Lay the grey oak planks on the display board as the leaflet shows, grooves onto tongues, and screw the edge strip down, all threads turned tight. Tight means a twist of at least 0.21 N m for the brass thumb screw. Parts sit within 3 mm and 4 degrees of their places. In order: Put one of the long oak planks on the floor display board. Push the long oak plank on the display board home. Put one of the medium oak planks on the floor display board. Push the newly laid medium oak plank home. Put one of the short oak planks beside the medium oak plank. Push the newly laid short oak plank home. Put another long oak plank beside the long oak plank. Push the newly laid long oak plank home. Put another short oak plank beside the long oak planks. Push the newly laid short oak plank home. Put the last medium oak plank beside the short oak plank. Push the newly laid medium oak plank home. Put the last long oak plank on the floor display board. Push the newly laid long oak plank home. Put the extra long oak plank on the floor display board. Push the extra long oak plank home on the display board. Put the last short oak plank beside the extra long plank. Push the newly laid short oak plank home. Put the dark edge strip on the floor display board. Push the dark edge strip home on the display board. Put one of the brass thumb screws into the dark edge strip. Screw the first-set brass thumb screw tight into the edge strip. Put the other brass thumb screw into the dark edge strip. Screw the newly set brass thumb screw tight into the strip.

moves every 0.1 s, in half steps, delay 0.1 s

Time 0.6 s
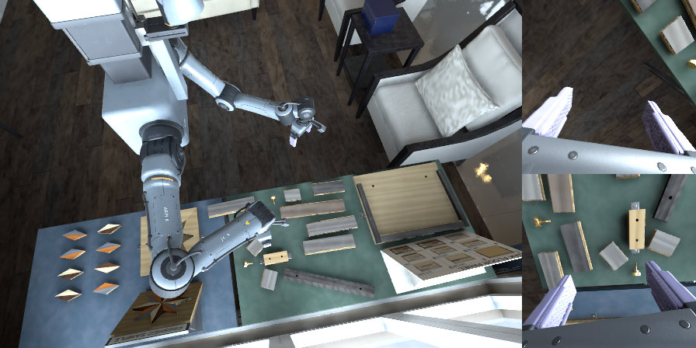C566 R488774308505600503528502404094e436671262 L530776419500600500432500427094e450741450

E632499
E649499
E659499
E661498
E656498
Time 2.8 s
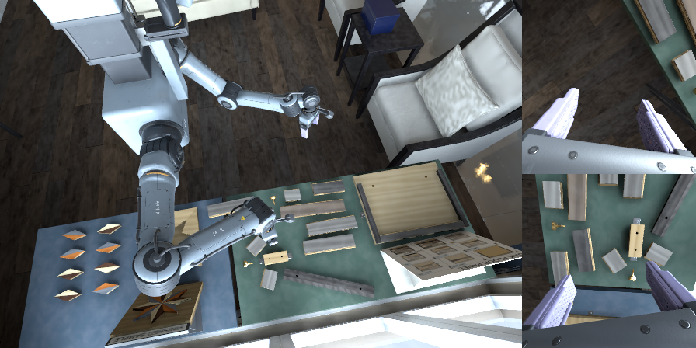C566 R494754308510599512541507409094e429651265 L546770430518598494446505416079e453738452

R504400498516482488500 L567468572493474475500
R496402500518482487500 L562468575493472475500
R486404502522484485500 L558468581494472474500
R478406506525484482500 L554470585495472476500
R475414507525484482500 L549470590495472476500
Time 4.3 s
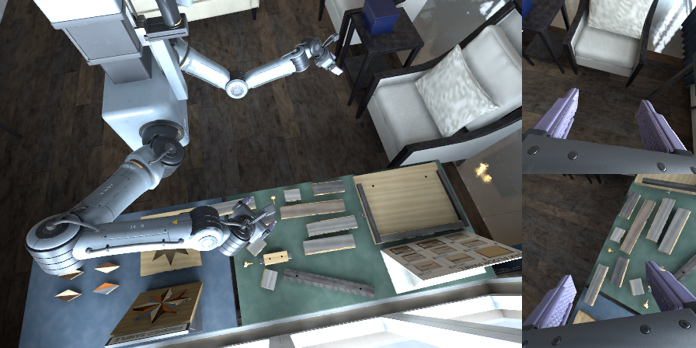C566 R487709310527582551569521431094e389638274 L575749508568569525533502406079e459734464

L477498606500466487500e496504524
L469502603501464488500e496504524
L462508602502462490500e494504525
L454512599501464493500e498502514
L448514595501464493500e503498507
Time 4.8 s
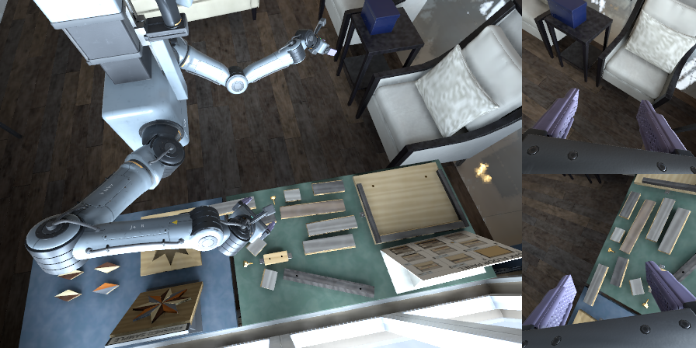C566 R487709310527582551569521431094e389638274 L567749537562561548563497422079e458735471

L444520588500464496500
L435524584501464497500
L429528580501462497500
L424534573500462500500e500498504
L421536566501462502500
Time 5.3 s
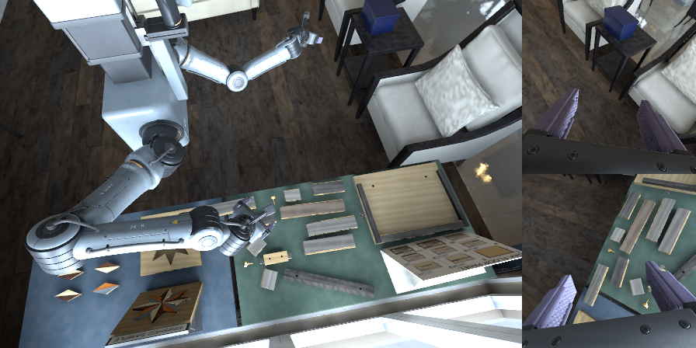C566 R486709310527582551569521431094e389639274 L549756561544559567586494449079e457735473

L418538556499462503500
L412544548498464505500
L412544539499464507500
L422540528499470507500
L442530518498478505500
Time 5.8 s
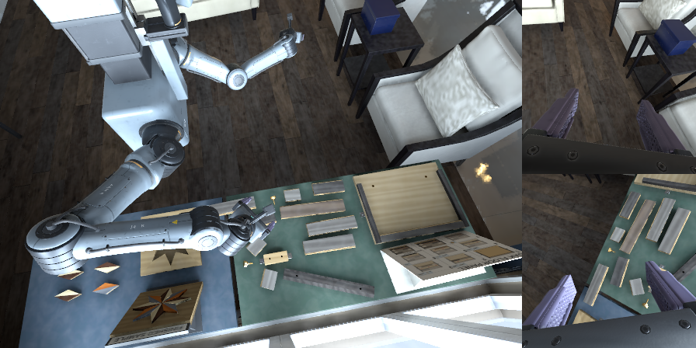C566 R487709310527582551569521431094e389639274 L525768575516561578598498481079e456736476

L467516509500486504500
Le497502508
hold
hold
B500500499
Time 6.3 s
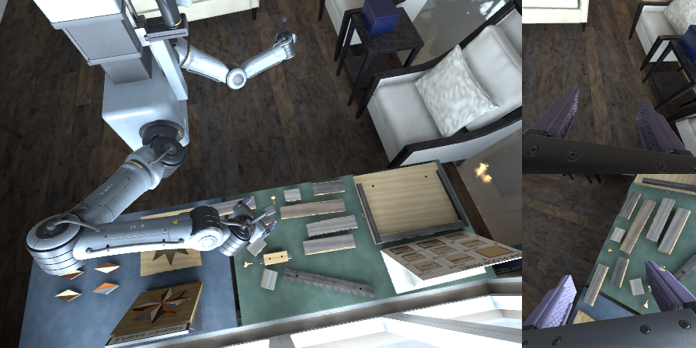C566 R487709310527582551569521431094e389639274 L519770577508561578599500489079e455737478

B499500490
B497500475
B495500458
B493501446
B492501439
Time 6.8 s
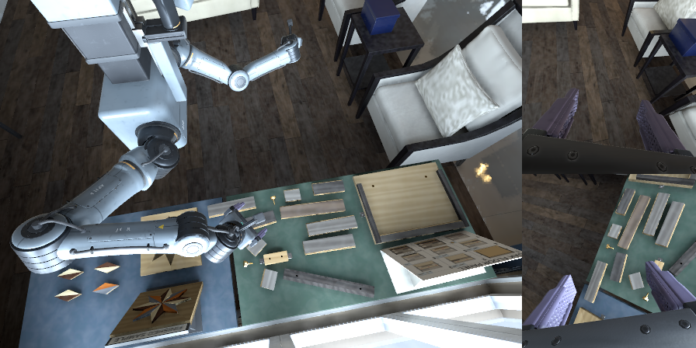C566 R476709302531582548562521425094e372639276 L534770564516562577598500480079e461737470

B492501437
L500502500 B493501441
B494500451
B496500465
B498500481
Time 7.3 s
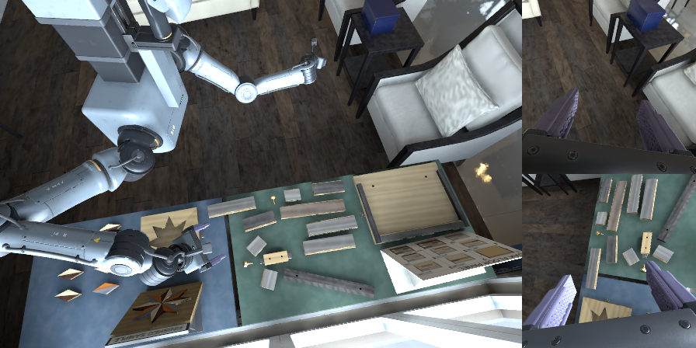C566 R448709287541582540545521413094e343639283 L561771530532561572591500459079e470737455

B499500490
B498500483
B496499466
B494498450
B493498441
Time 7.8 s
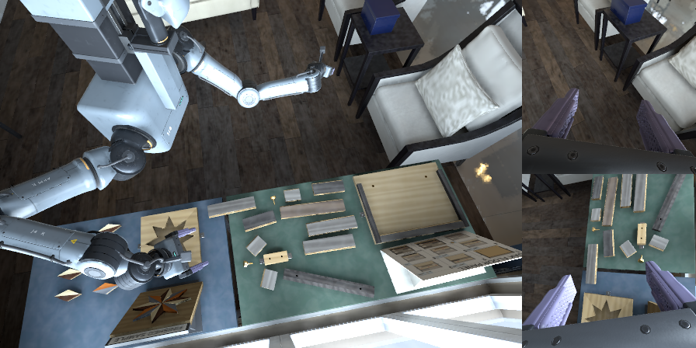C566 R435710282545582536536521409094e329639288 L571771514539562569587500451079e473737446

B493498437
B493499439
B493499446
B495499459
B497499475
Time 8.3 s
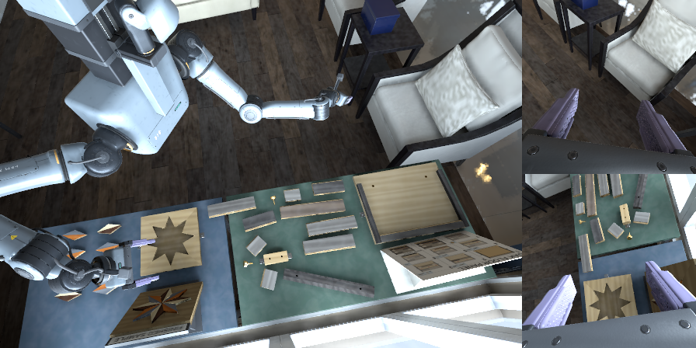C566 R403709274552582525515521403094e302639304 L587771470553562559574500433079e477737427

B499499489
B499499488
B497499473
B495497455
B494496443
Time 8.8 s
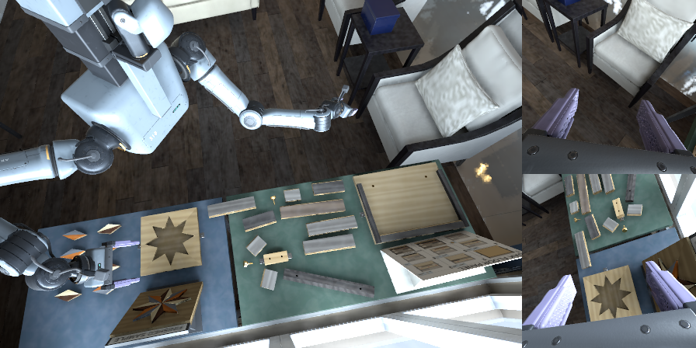C566 R390710274554582521507521402094e291639312 L591770452558562554568500426079e477737418

B494496437
B494496437
B494496442
B495497453
B497498468
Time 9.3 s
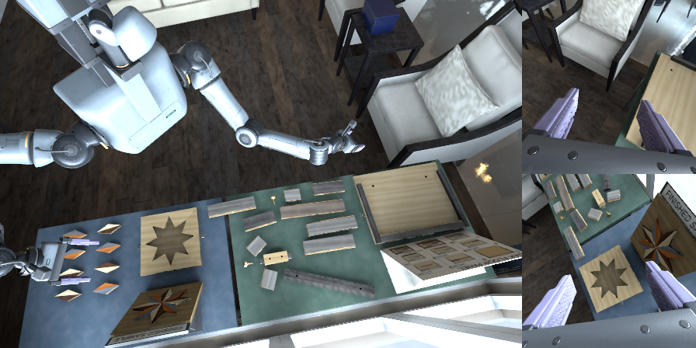C566 R356709275557582508484520403094e269639335 L592771403568562539549500413079e474737396

B499499485
B499499490
B498498480
B497497463
B496495448
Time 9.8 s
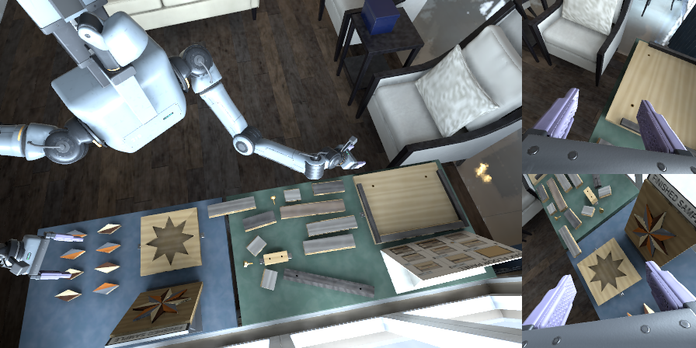C566 R344710278558582503476521405094e262639345 L590771386572562533542500409079e471737388

B496494439
B495494437
B495494440
B496495449
B497496462
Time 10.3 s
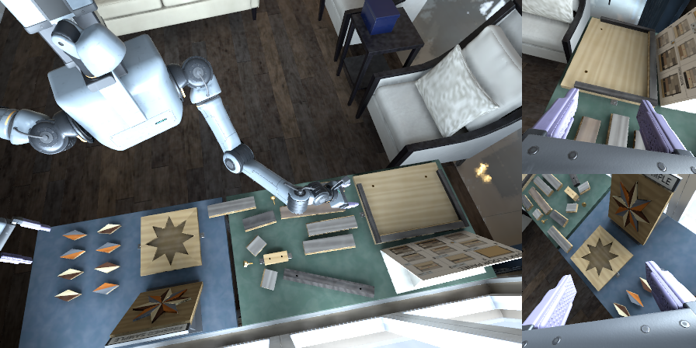C566 R312709288557582490455521413094e247639372 L576771338577562516520500402079e461737367

B498498478
hold
hold
hold
hold
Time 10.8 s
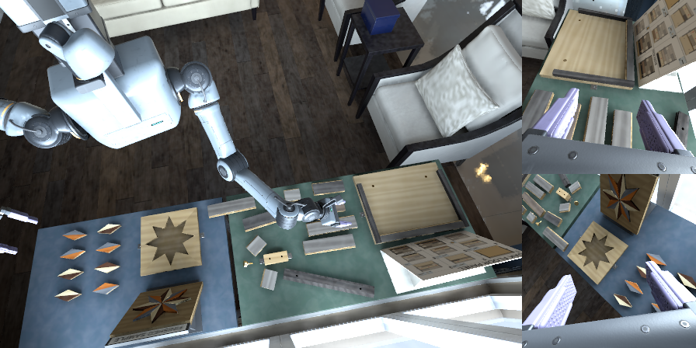C566 R305710292556582487450521416094e245639377 L571771327578561512514500401079e459737364

hold
hold
hold
R500506500 L500506500
R500516500e500516500 L500516500e500516500
R500528500e500532502 L500528500e500532500
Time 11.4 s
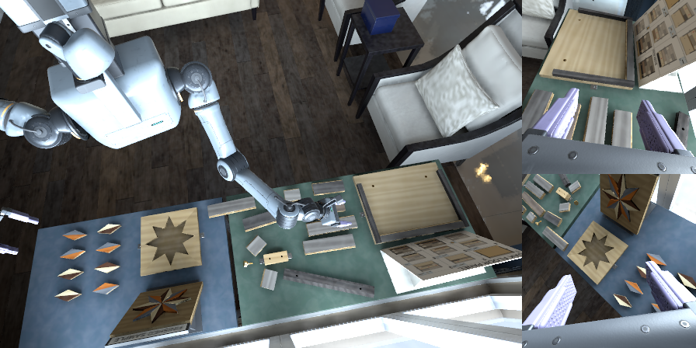C566 R305711292556582487450521416094e245640377 L571772327578562511514500401079e459738364

R500538500e500540502 L500538502e500540500
R500546500e500542498 L500546500e500540500
R500550500e500542498 L500550500e500542502
R500546500e500542498 L500548500e500542502
R500542500e500540500 L500542500e500540500
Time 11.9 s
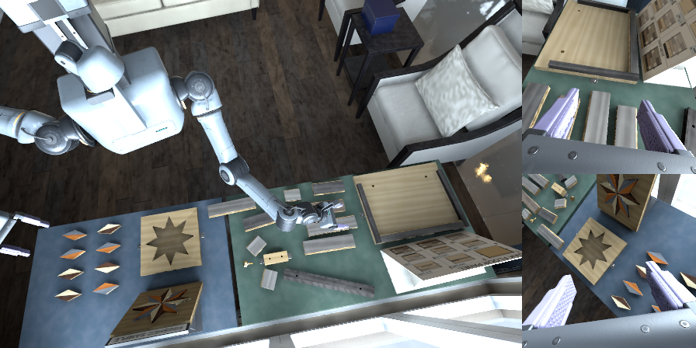C566 R305724292556582487450521416094e245652377 L571785327578562511514500401079e459750365

R500538500e500540502 L500538500e500540498
R500540500e500542500 L500540500e500540500
R500538500e500540500 L500538500e500540500
R500538500e500540500 L500538500e500540500
R500542500e500540500 L500542500e500540500
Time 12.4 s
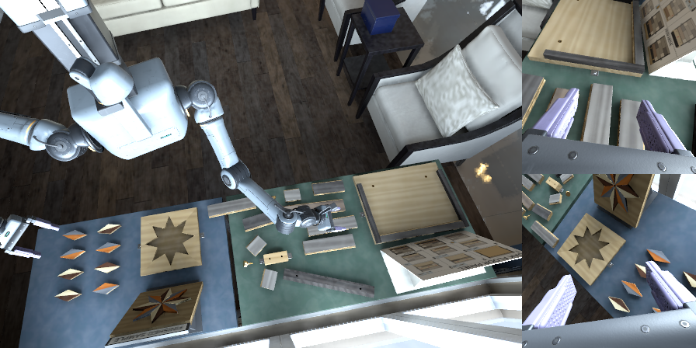C566 R305735292556582487450521416094e245663377 L571796327578562511514500401079e459761364

R500542500e500540500 L500542500e500540500
R500540500e500540500 L500540500e500540500
R500538500e500540502 L500538500e500540500
R500538500e500540502 L500538500e500540500
R500538500e500540502 L500538500e500540500
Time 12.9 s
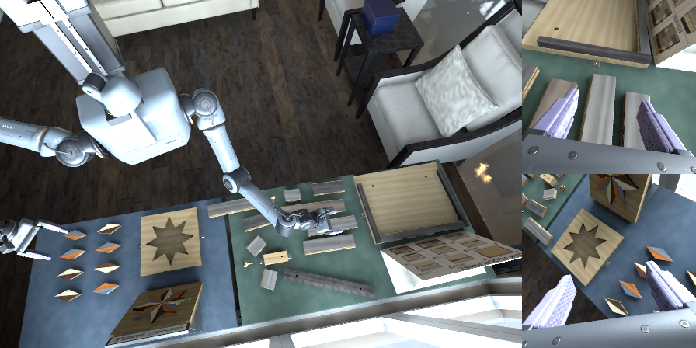C566 R305746292556582487450521416094e245674377 L571808327578562511514500401079e459772364

R500532500e501538504 L500532500e500540498
R500520500e503530504 L500520500e500530498
hold
hold
hold
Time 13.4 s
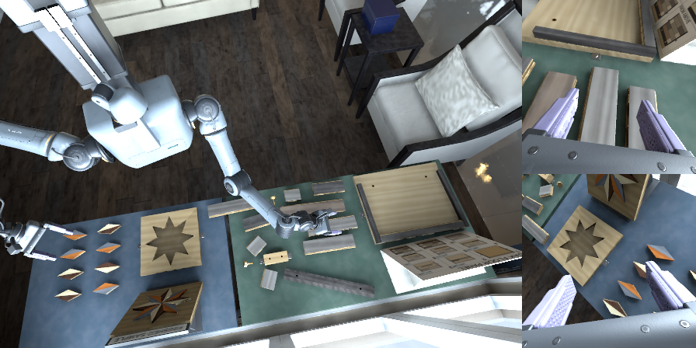C566 R305751292556582487450520416094e246680377 L571812327578562511514500401079e459778364

hold
hold
L501528506500498500500
L500556510500496500500e491502498
L498570513500496500500e488496490
L500570508500496500500e492492489
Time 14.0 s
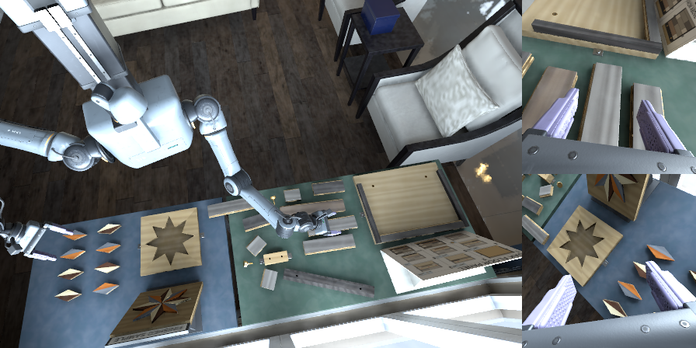C566 R305751292556582487450521416094e245680377 L571820328578562513516500401079e458778363

L501554504e496492491
L500534500e497494493
L500516500e497496496
hold
hold
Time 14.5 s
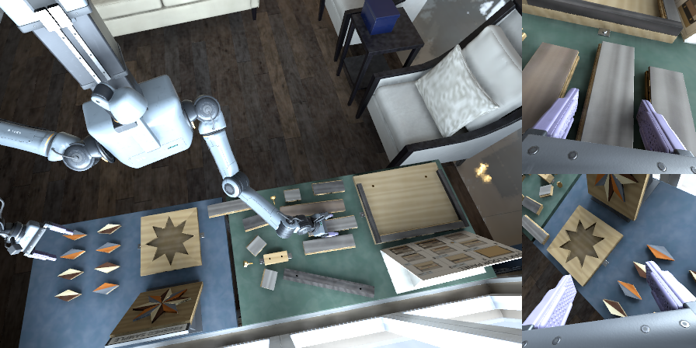C566 R305751292556582487450521416094e246680377 L571831329578562514518500402079e457777362

L500500500500500500460
L500500500500500500460
L500500500500500500460
hold
L500500500500500500460
L500502500500500500460
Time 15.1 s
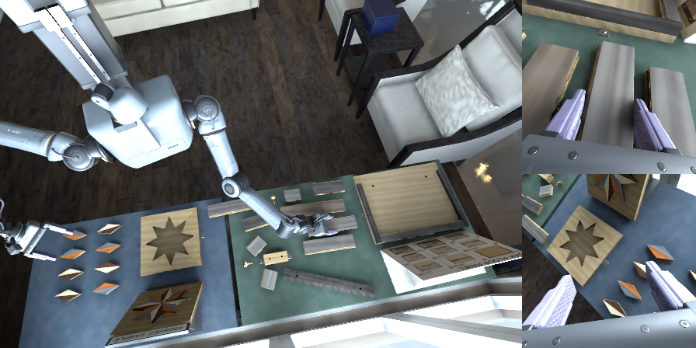C566 R305751292556582487450521416094e246680377 L571831329578562514518500402062e457777362

L500502500500500500490
L500502500500500500490
L500502500500500500490
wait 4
L500476500
L501450504
L510432519500498500500
L517432537500496500500
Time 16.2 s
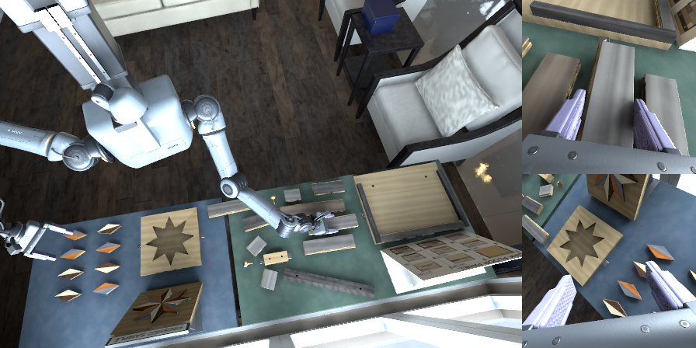C566 R305751292556582487450521416094e246680377 L572822331577562514518500402062e455776361

L528450562500494498500
L536472583500492498500
L540488592500492500500
L540496592500492500500e527520534
L542498594502492500500
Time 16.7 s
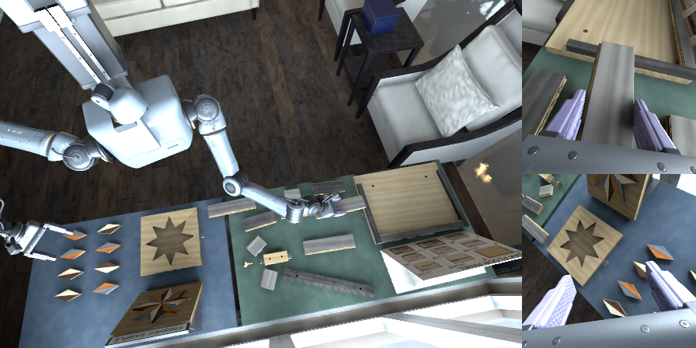C566 R305751292556582487450521416094e246680377 L581815353576562519525500403062e459780366

L540498594502492498500
L540496594500490498500
L540498592500490500500
L542498594500492500500
L540498594500492500500
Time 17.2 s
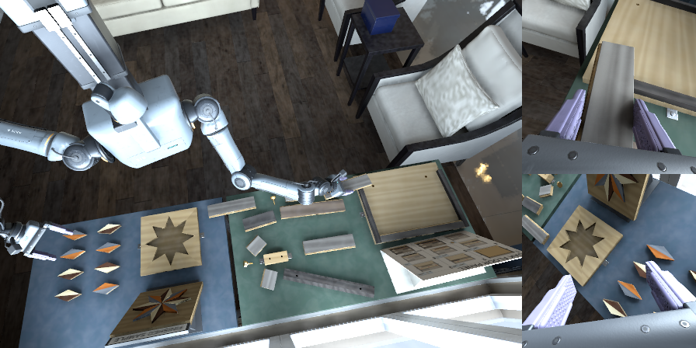C566 R305751292556582487450521416094e245680377 L592814379574562526533500405062e468783375

L538498594500492500500e536506540
L540498592500492500500
L540498594500492500500
L540498590500492500500
L533496577500492498500
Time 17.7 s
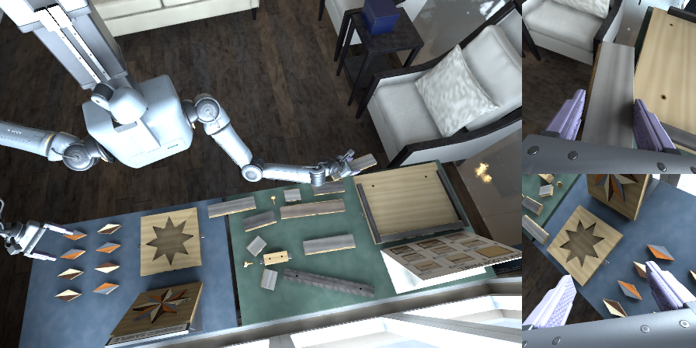C566 R305751292556582487450521416094e245680377 L604814405572562531540500408062e479782385

L523498559
L512498530500498500500
hold
hold
hold
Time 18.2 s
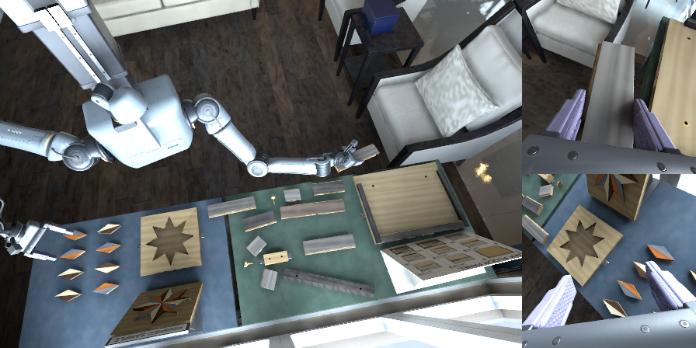C566 R305751292556582487450521416094e245680377 L607814413571562533542500409062e482781388

B501501500
B505509496
L502498500 B513521490
R506502499 B520533485
B523538483
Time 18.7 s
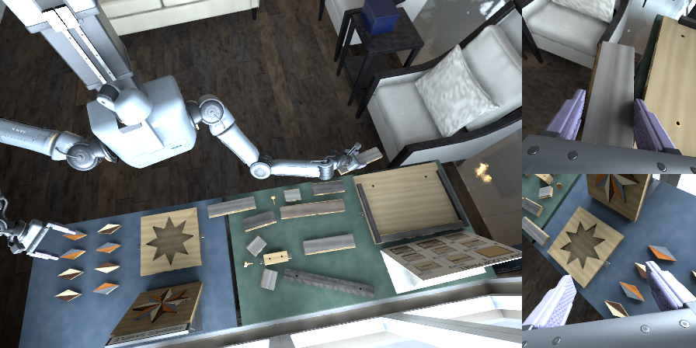C566 R311751293556582485448521417094e255680380 L616814406572562531540500408062e491781384

B521534484
B515523488
B507510494
B505510495
B510521490
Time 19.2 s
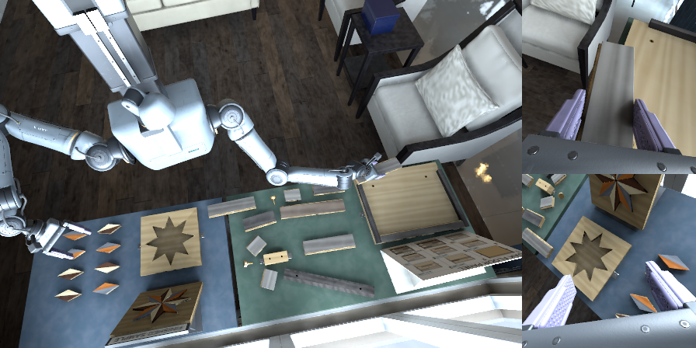C566 R320751293555582483445520419094e268680382 L630815394573562528536500407062e505781377

B517533485
B521538482
B519535484
B512523489
B505511495
